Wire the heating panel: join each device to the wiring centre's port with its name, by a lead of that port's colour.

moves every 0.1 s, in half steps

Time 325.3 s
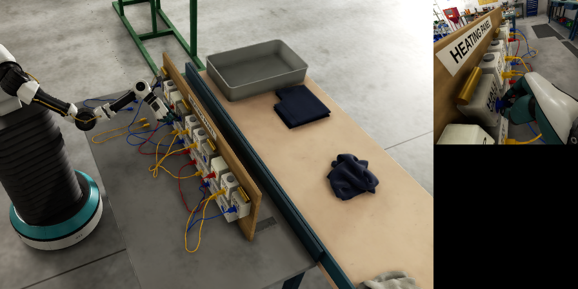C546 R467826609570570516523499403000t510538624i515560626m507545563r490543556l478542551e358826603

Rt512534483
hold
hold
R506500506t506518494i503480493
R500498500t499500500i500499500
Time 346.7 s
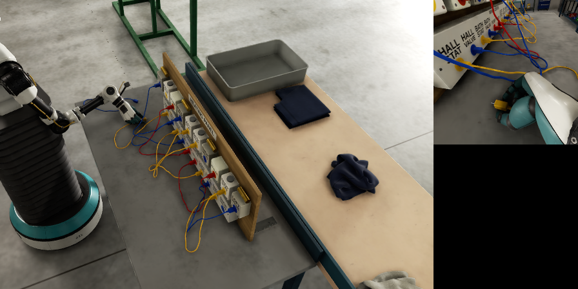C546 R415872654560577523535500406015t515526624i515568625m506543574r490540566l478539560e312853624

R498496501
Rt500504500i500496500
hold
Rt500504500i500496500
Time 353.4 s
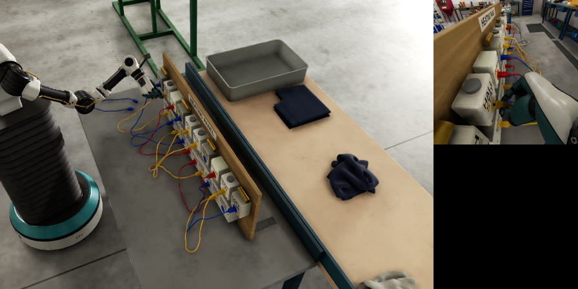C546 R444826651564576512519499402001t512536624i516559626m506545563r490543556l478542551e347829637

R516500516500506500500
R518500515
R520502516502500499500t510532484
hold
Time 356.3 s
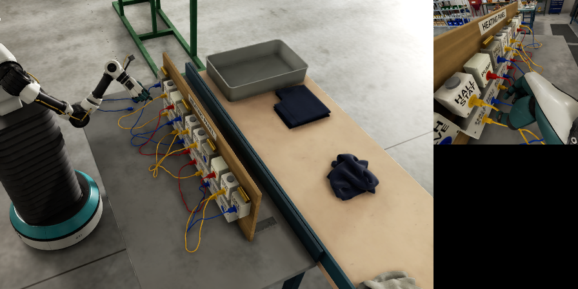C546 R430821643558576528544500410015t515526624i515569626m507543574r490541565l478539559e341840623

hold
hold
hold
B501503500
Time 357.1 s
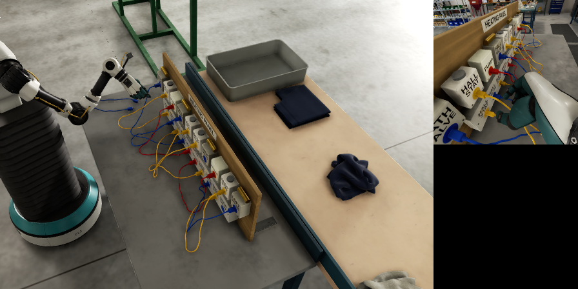C546 R426821651558576528544500410015t515526624i515569626m507543574r490540566l478539559e336840632

B518558497
B518558498
B518555498
B515547498
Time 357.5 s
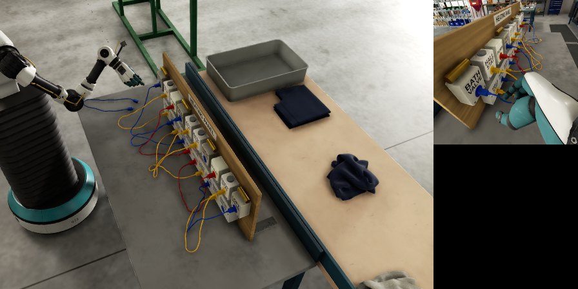C546 R415821675559576527543499410015t515526624i515569626m507543574r490540566l478539559e326840654

B512536498
B507522499
hold
hold
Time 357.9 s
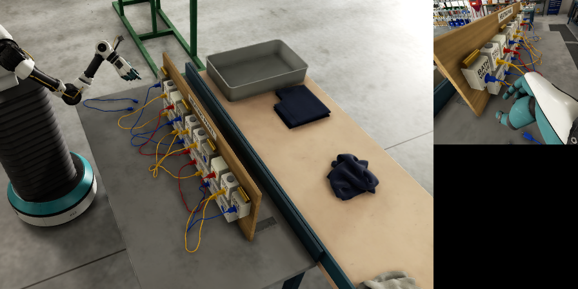C546 R410821685559576527543499409015t515526624i515569626m507543574r490540566l478539559e322840663

hold
hold
hold
hold
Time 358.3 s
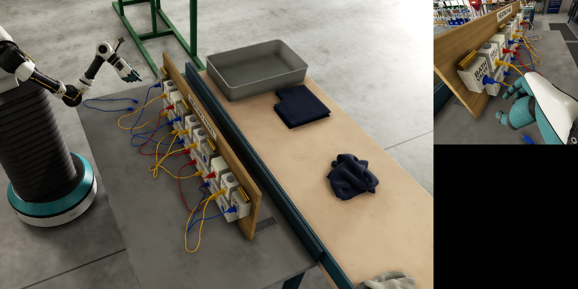C546 R411822682558576527543500409015t515526624i515569626m507543574r490540566l478539559e322840663

hold
hold
hold
R488510495
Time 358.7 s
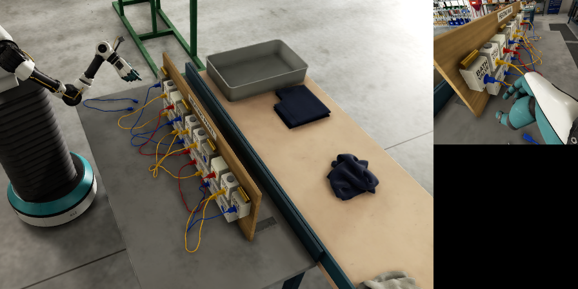C546 R411822683558576527543500410015t515526624i515569626m507543574r490540566l478539559e322840663

R478526494500502500500
R466546492500504500500
R459558488500504500500
R452572483500506500500
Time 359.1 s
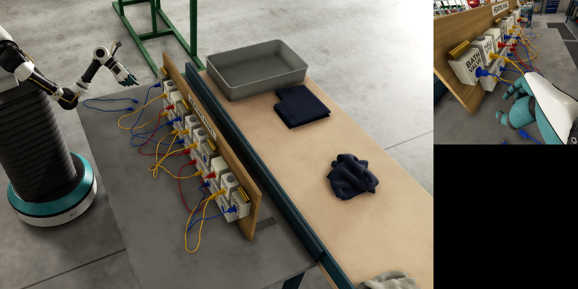C546 R406830681559576526541500409015t515526624i515569626m507543574r490540566l478539559e315845660

R447580479500506500500
R445586478500506500500
R445588478500506500500
R448588481500510500500
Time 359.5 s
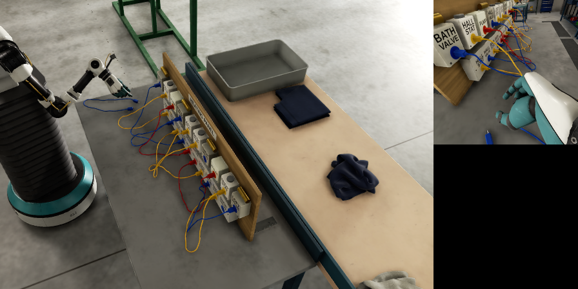C546 R396847677560576524537500407015t515526624i515569626m507543574r490540566l478539559e301853652

R455584484500512500500
R469570494500516500500
R486554499500520500500
R497534504500518500500
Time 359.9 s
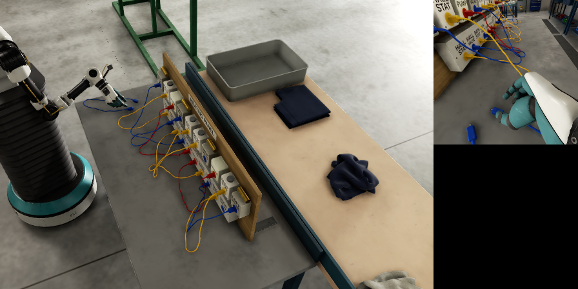C546 R389862674562576517527500404015t515526624i515569626m507543574r490540566l478539559e291856651

R502518504500512500500
R502506504500506500500
hold
hold
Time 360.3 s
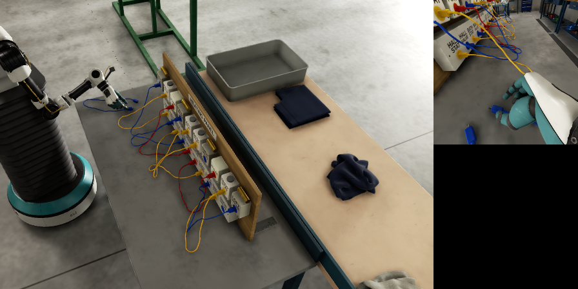C546 R390865675563576514521500402015t515526624i515569626m507543574r490540566l478539559e291856653

hold
R502506504
R507516505501500502500
R513526507
R514530504
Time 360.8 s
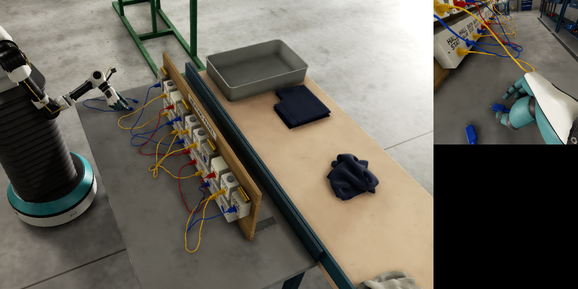C546 R392868675563577514521501402015t515526624i515569626m507543574r490540566l478539559e292856653

R509524504
R504514503
hold
hold
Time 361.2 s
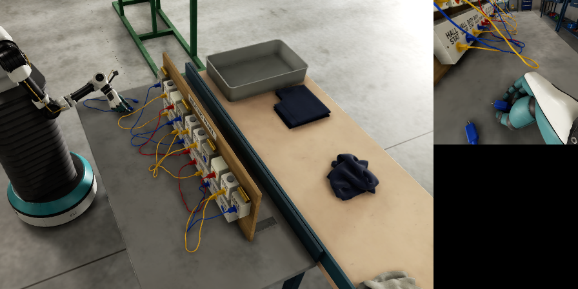C546 R393872676563577514521500402015t515526624i515569626m507543574r490540566l478539559e292856653

hold
Rt500505500i501493500
hold
Rt500505500i501493500
Rt500505500i501493500
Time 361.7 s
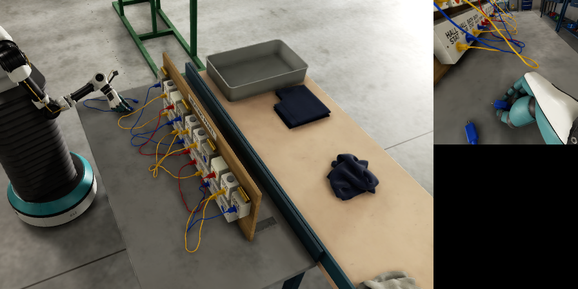C546 R393872676563577514521501402007t515530625i516562626m507543574r490540566l478539559e292856653

Rt499505500i500493500
Rt500502500i500496500
Rt500508497i501490496m500500499r500500499
Rt501516494i503483493m500500497r500500497l501500498
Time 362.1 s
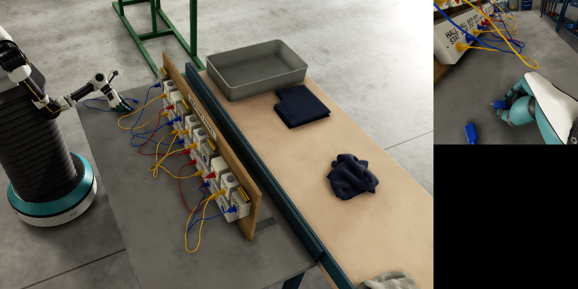C546 R393872676563577514521501402004t515532625i516558626m507543573r490540565l478539559e292856653

Rt501514495i502487494
Rt501511497i502490497m500500497r500500497l501501497
Rm500500497r500500497
Rm500500497r500500497l500500498
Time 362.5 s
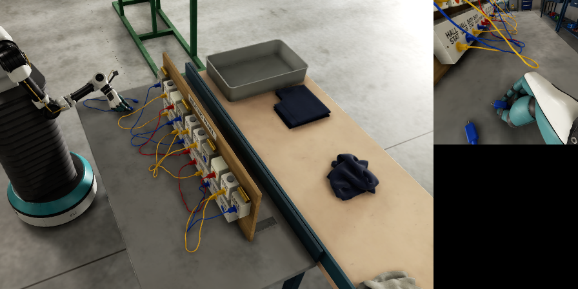C546 R393872676562577514521501402003t515533624i516558626m507543569r490540561l479540556e292856653

Rm500500497r500500497l500500498
hold
Ri501489496m500500497r500501497l500501498
R498494501
R495478498m500500497l500501498
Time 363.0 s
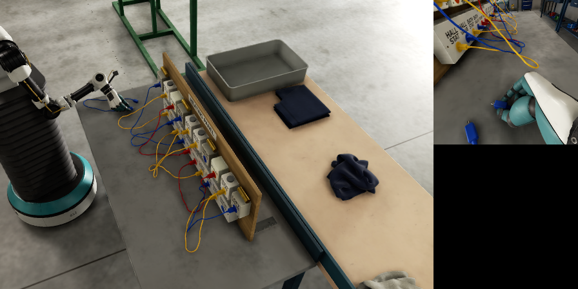C546 R393872676562577514521501402003t515532624i516558626m507544566r490541558l478541553e292856653

R492458498499498498500
R494434501m500501498r499501499l500501498
R497418506500496496500
R502404512501494493500
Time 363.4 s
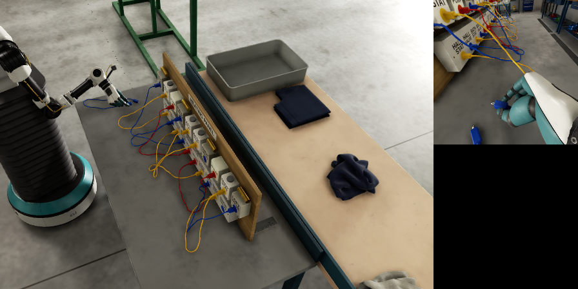C546 R392861676563576515523500403004t515532624i516558626m507545563r490541557l478542551e294855654

R506398515502492492500r500502499
R508396518502492492500
R508396518502494492500
R508398518502494492500
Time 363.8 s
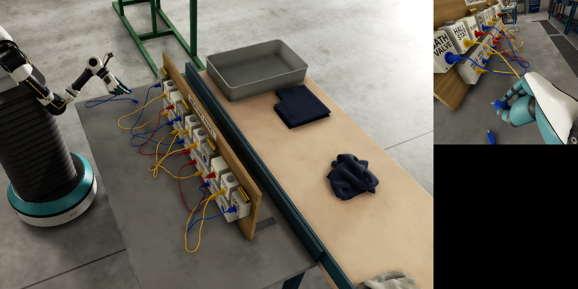C546 R394841679566572519528500404004t515532624i516558626m507545563r490543556l478542551e300852660

R508396518502492492500
R507396517502492492500
R508396514501494490500
R507396512503496489500
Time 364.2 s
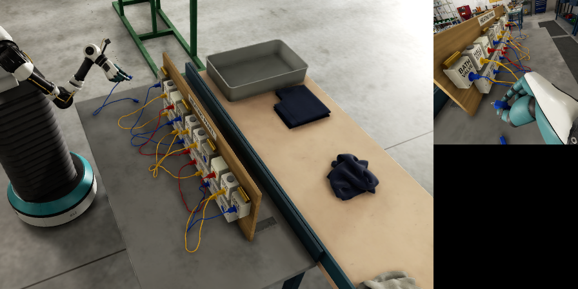C546 R396821683569568524532500405004t515532624i516558626m507545563r490543556l478542551e308847668

R507396512503496489500
R506396511505498488500
R504396507504498486500
R503396505505498484500
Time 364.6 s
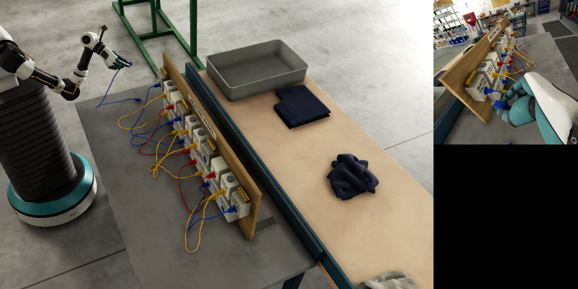C546 R398801685574562527534500406004t515532624i516558626m507545563r490543556l478542551e317839676

R503394505505498484500
R503396505506500485500
R503396505506500485500
R503396505506500485500
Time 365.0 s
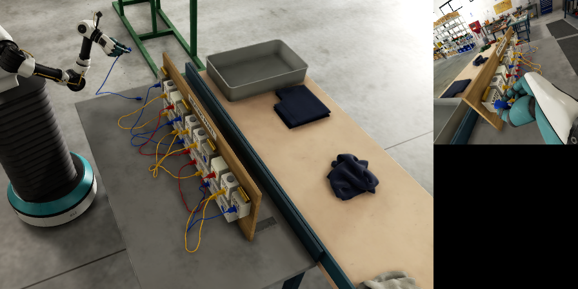C546 R400781686579553529535500406004t515532624i516558626m507545563r490543556l478542551e324829683

R503396505506500485500
R503396505506500485500
R503396505506498485500
R501396506505498484500
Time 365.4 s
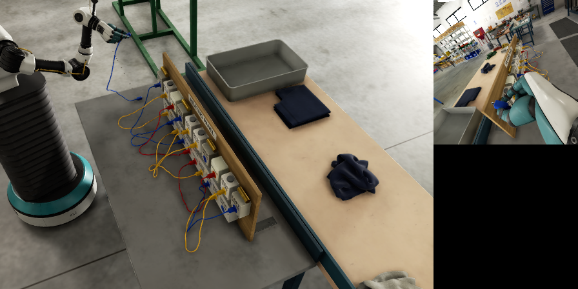C546 R401760687584544532535500406004t515532624i516558626m507545563r490543556l478542551e331815690

R503396505505500484500
R503396505504500486500
R503396505504500486500
R502396504504498486500
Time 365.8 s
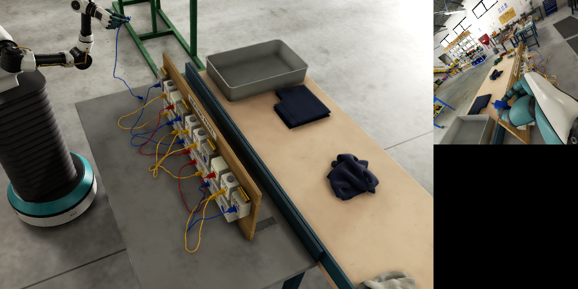C546 R403740688588535533535500406004t515532624i516558626m507545563r490543556l478542551e335801695

R503396501505498488500
R506394499503500489500
R505394497504500491500
R505396497504500491500
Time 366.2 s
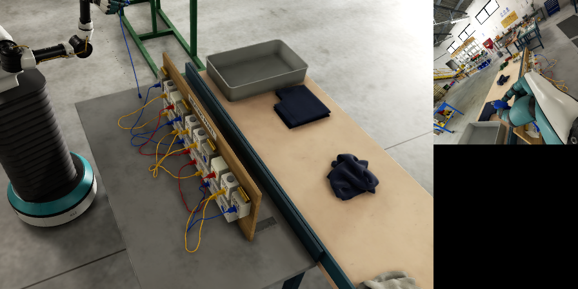C546 R405720688590529534535500406004t515532624i516558626m507545563r490543556l478542551e338784697

R505394497504500491500t501512496i502489496
R505394497502500492500t501514495i502487495
R506396494502500492500t502517495i503484494
R511398483502500492500t502518494i503482493
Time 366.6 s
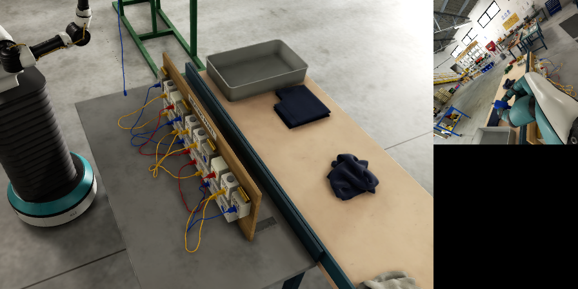C546 R407699687591523534535500406003t515533624i516558626m507545563r490543556l478542551e338766696

R518406470502500492500t502520493i504480492
R528422448t502522491i504478490
R536442432502498495500
R541462418t504521492i500478490
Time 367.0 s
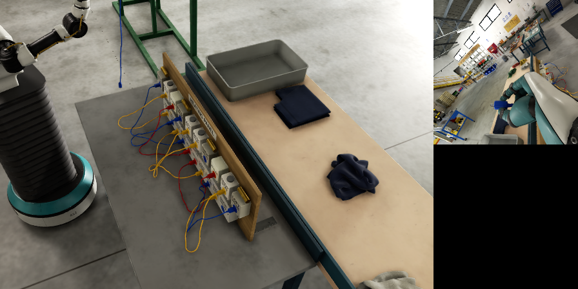C546 R413684678592520535536500407002t513534623i519557626m507545563r490543556l478542551e340752689

R543476412501500497500t506521492
R542482411t506518494i502481492
R540484412t504512497i502488496m500501499
R542484411t502510497i501491497
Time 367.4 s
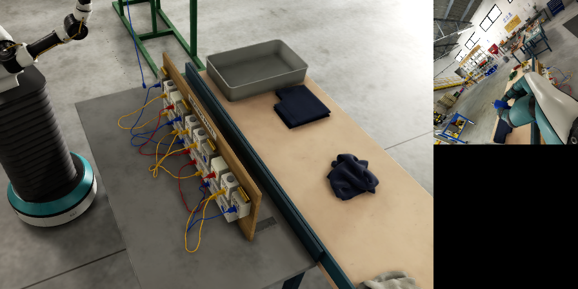C546 R423681661592519535536500407004t516533624i516557626m507545563r490543556l478542551e345747677

R540484412501500497500
R540484414
R535486423t501513496i502487495
R528488439t501510497i502490496
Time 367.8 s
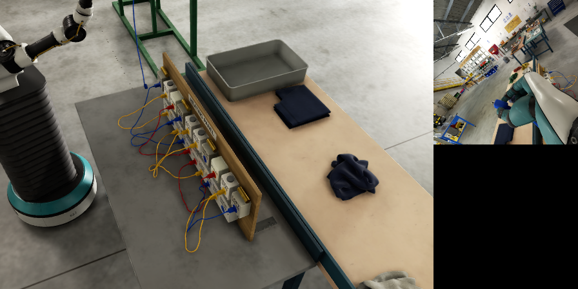C546 R432678644592518535536500407004t516533624i516558626m507546562r490543556l478542551e347742666

R517490456t501511497i502489496
R506494478t501510497i502490497
hold
hold
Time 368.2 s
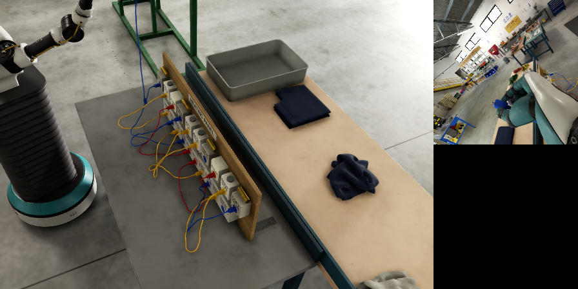C546 R435678638592518535536500407004t516533624i516558626m507546562r490543556l478542551e346740662

hold
R496496500
hold
hold
